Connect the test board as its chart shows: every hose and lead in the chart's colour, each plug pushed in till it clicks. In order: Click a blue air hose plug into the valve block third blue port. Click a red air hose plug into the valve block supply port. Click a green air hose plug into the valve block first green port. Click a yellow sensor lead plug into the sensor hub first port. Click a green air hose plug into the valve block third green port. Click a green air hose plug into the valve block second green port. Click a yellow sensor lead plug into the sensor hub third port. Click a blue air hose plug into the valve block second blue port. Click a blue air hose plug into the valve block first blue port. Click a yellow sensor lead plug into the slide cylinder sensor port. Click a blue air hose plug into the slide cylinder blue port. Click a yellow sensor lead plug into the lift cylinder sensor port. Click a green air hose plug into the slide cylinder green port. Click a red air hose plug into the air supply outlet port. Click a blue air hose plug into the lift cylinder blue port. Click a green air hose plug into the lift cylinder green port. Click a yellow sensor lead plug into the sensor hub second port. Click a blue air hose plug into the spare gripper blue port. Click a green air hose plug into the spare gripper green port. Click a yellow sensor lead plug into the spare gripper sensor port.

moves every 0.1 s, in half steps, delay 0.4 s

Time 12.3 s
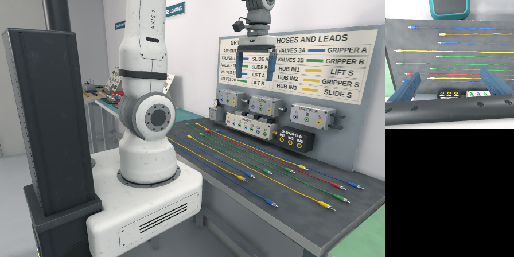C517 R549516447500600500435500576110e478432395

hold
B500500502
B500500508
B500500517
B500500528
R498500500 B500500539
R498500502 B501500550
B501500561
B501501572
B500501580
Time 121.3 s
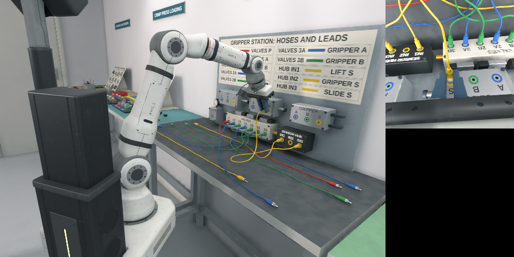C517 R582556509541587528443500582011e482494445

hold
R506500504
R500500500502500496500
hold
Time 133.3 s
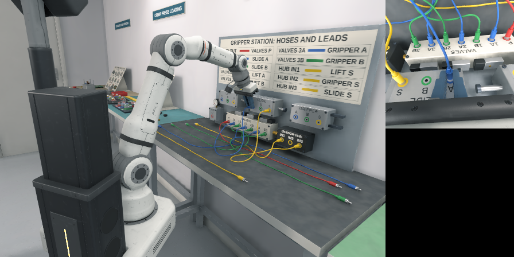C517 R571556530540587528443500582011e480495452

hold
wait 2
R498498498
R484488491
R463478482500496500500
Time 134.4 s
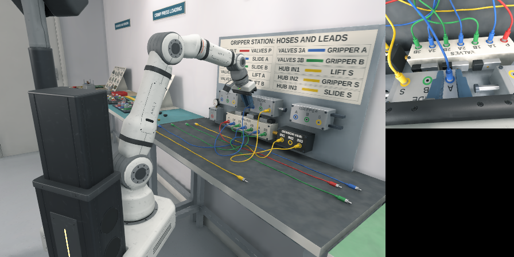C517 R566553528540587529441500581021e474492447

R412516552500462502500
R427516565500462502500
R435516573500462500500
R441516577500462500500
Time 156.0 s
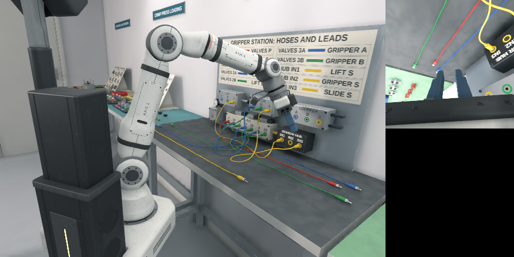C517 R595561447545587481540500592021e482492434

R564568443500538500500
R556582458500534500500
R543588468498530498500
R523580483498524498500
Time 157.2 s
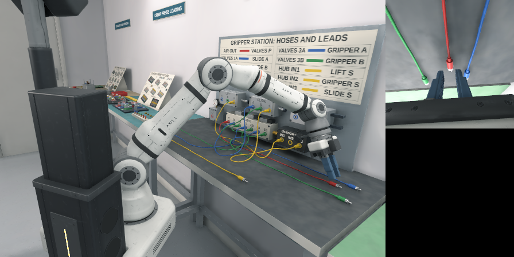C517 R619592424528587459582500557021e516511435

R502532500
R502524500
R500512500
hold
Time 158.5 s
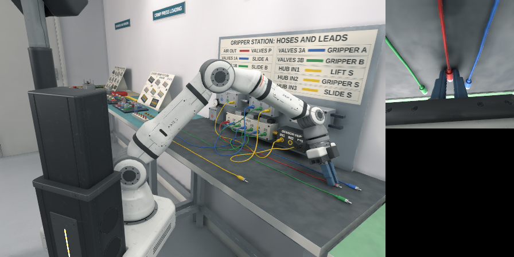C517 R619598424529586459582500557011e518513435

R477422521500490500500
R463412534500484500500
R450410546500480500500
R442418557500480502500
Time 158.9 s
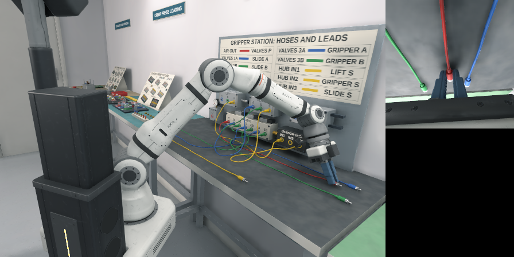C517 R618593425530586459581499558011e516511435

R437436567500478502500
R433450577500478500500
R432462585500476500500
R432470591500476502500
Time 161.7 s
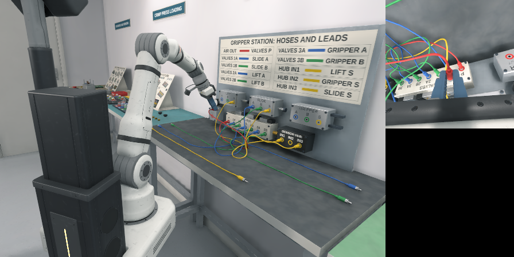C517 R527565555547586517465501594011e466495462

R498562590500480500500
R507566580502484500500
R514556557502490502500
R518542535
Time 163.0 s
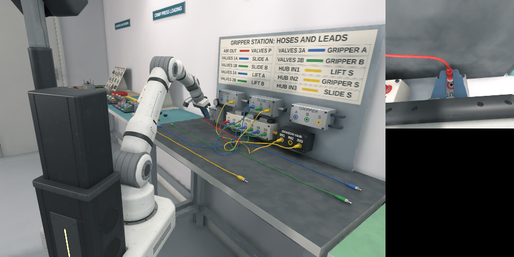C517 R523585590541587528444500583011e472512489

R506498506
R508500506
R510500508
R515500511
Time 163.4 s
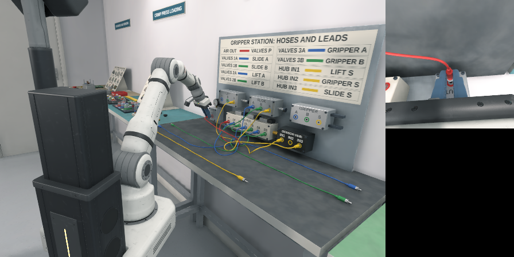C517 R525584592541587528444500583011e473514490

R519500513
R521500515
R521500515
R512500509
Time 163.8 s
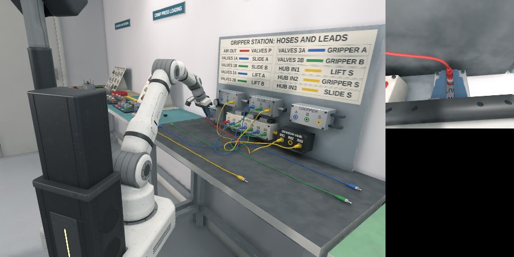C517 R526584593541587528444500583011e474515492

R506500504
R500500500
hold
R498498500
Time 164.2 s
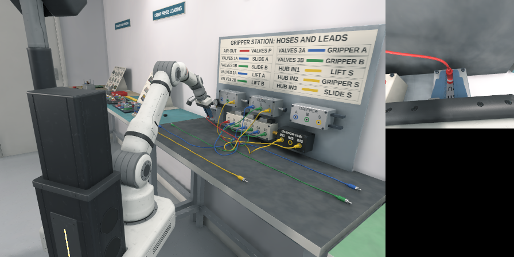C517 R528584594540588527444501583011e475517493

hold
hold
R500498500500500500510
R500498500500500500505
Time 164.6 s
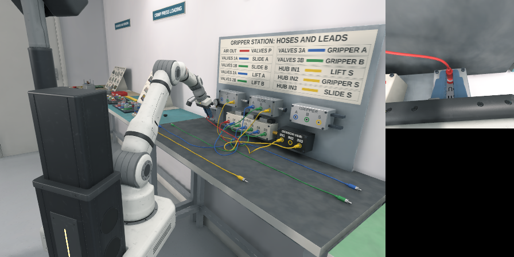C517 R528584594541587528444500583011e474516492

hold
R500500500
R500500500500500500505
hold
hold
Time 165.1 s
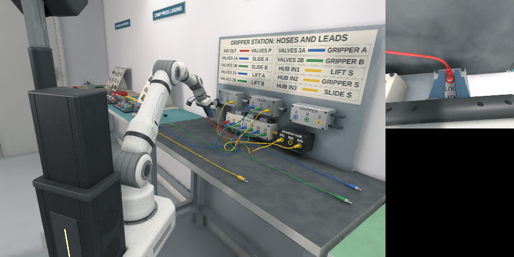C517 R528584594541587528444500583016e474516492

hold
R492490494500498500500
R477472487500496500500
R459460478500488500500
R443458474500474500500
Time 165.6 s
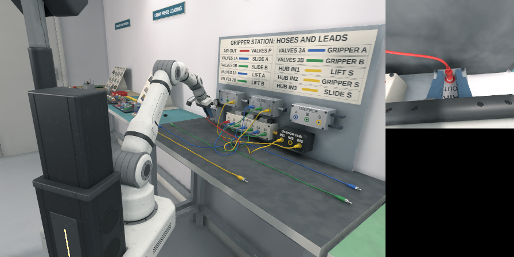C517 R528584594541587528444500583021e474516492

R435466475500464500500
R433476477500460500500
R433488481500460500500
R433494485500460502500
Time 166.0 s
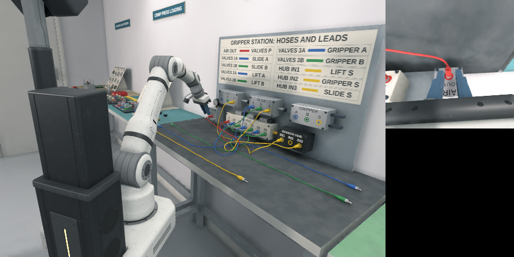C517 R520578590539587532436500577021e470509485

R433498489500460502500
R436502493500460500500
R438504495500460500500
R438506495500460502500
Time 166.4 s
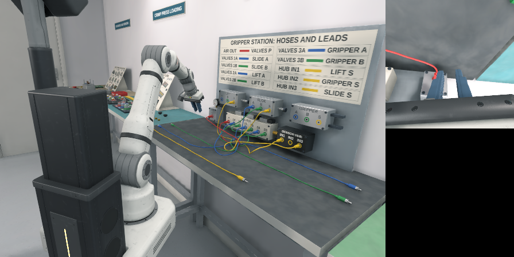C517 R506574586528586542416500555021e465501475

R438506497500460502500
R438508497500460500500
R438508499500460500500
R438508499500460500500
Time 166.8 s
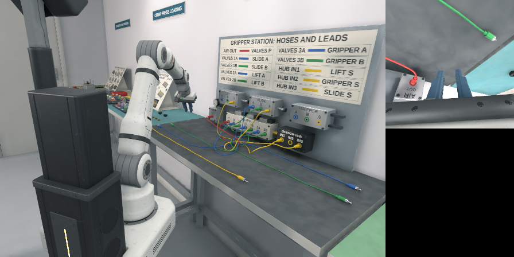C517 R492575584514586548404500528021e462498471

R438508499500460500500
R438512497498460502500
R436514497498460502500
R434518499500460500500
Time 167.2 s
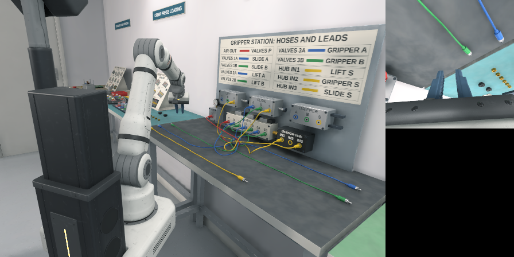C517 R479577584500586550400501499021e461497469

R434524499500460500500
R434532497500460500500
R442542497500464502500
R456550498500470502500
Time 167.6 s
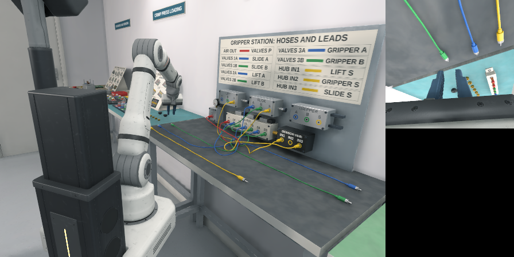C517 R465580583486587548404500471021e459498471

R476542499500478500500
R490524498
hold
hold
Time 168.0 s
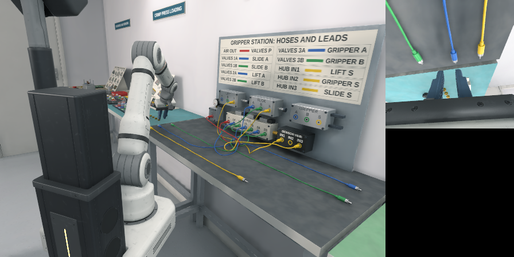C517 R454588583473587542415500447021e458500475

hold
R500516498
R500532496500500502500
R500536496
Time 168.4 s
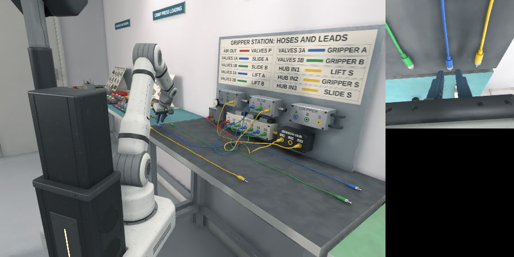C517 R452592583472587541418500443021e458501477

R502526498
R500512498
R500504500
hold
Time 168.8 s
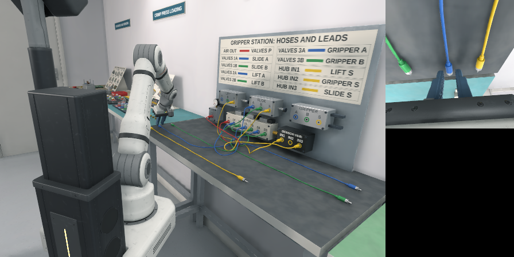C517 R452597582471587541418500443021e458502478

R500502500500500500479
hold
hold
hold
hold
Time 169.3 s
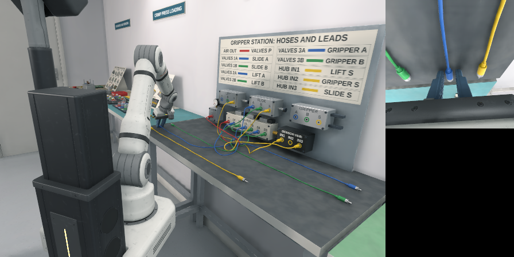C517 R452598582471586541418500443021e459502479

hold
R504478500500502500500
R514454497500508500500
R534434493500522500500
R550432488498532500500
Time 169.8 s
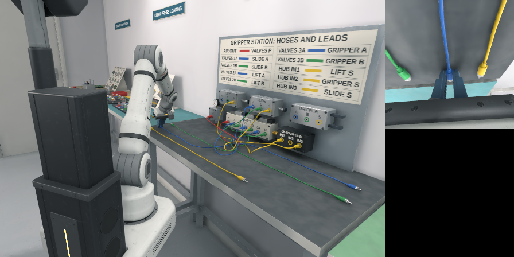C517 R453598582471586541418500443011e459502479

R558436488500538500500
R559444485500538500500
R559452485500538500500
R561456485500538498500
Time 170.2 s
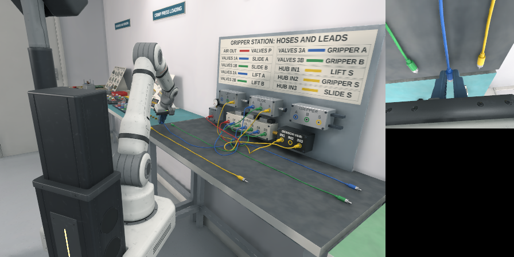C517 R457589581476586544412500452011e459499472

R559460485500538498500
R559462485500538500500
R559464485498538500500
R557466486498538500500
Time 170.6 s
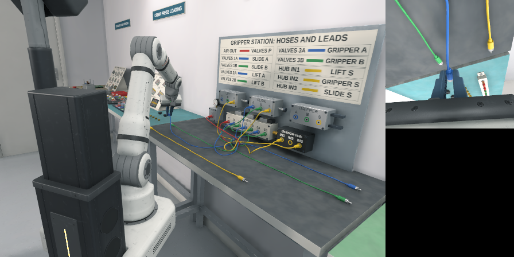C517 R470577578488586549402499478011e459495464

R557466486500540498500
R559468485500540498500
R559468485500538500500
R560468487500538500500
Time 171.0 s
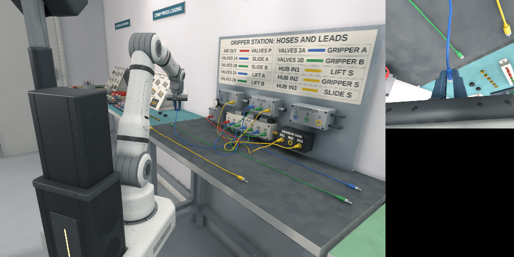C517 R482569575502587550400499506011e460493460

R562468487500538500500
R564470487500538500500
R566470487500538500500
R570472489500538498500
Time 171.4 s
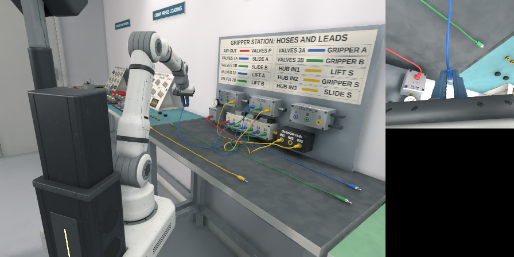C517 R495563572516587547406499534011e461493458

R574480495498538498500
R580488501498538500500
R585500510500538500500
R581508519500534498500
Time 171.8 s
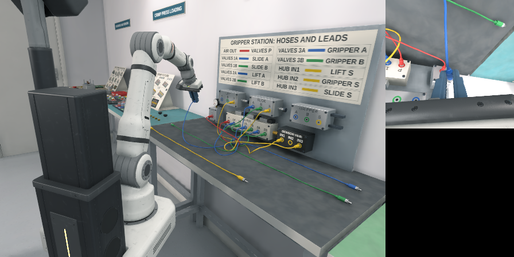C517 R508556569528587541419499558011e463493459

R567514525500522498500
R547514524
R525508513
hold
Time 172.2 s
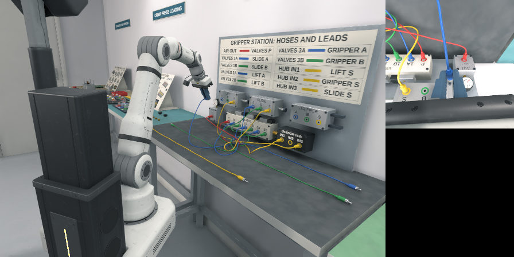C517 R525554570538587531438499578011e469498469

hold
hold
R500500500
R502498502
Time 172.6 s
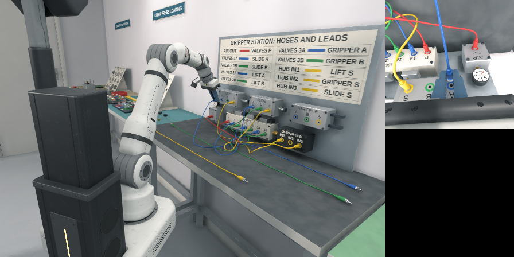C517 R534557574541587528443500582011e473502473

R510496508500502500500
R515496511
R512498509
R508498506
R508498504
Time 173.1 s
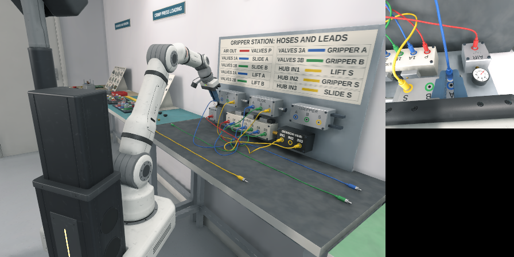C517 R534556574541587528443500582011e473502474

R510500506
R512500507
R517500511
R521500513
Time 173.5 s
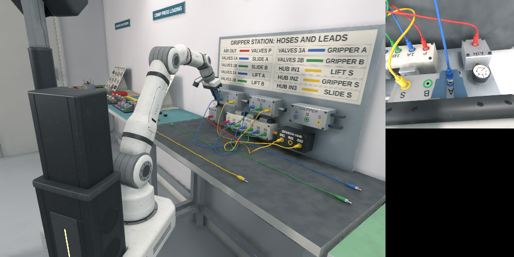C517 R536556576541587528444500583011e474504476

R521500513
R519500511
R510500508
R504500502
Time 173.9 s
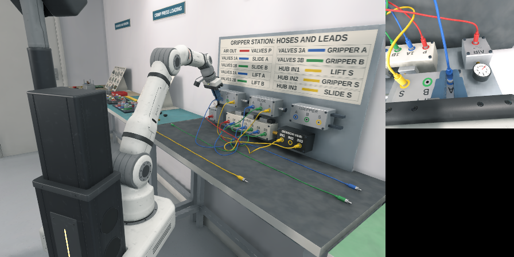C517 R538556577540588527444500583011e476506478

R500500498
R498500498
hold
hold
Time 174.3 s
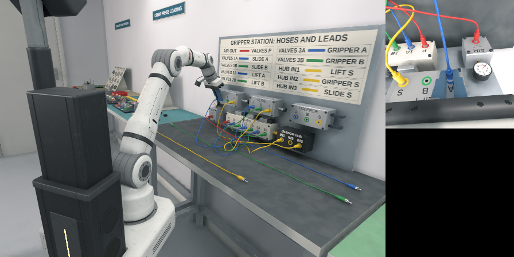C517 R538556577540588527444500583011e476506478

R500500500500500500510
hold
hold
hold
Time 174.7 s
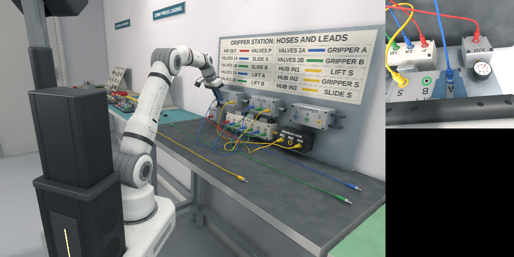C517 R538556577541587528444500583011e475505477

hold
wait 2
R498496498
R484488491500498500500
R465478481500496500500
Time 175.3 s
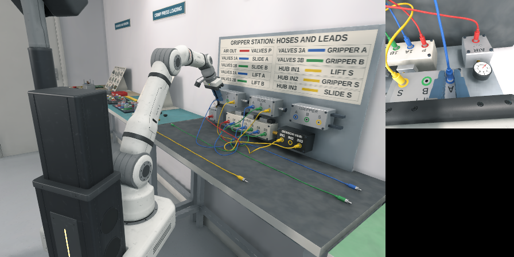C517 R538556577541587528444500583021e475505477

R443472472500484500500
R429476469500470500500
R423486471500464500500
R423496477500464502500
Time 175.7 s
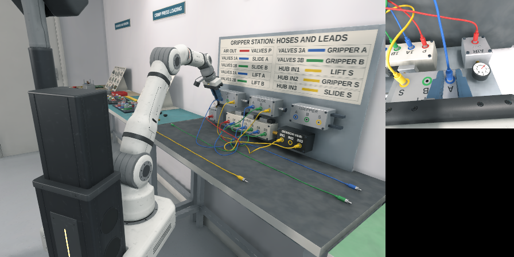C517 R535554576541587529443500582021e473503475

R426508491500464502500
R428512501500462500500
R432514511500462500500
R435514519500464502500
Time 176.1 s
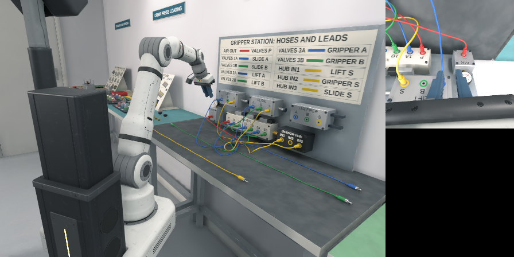C517 R520551570533586538425500566021e466495463

R439518527500464502500
R443520530500462500500
R445518534500462500500
R447518534500464500500
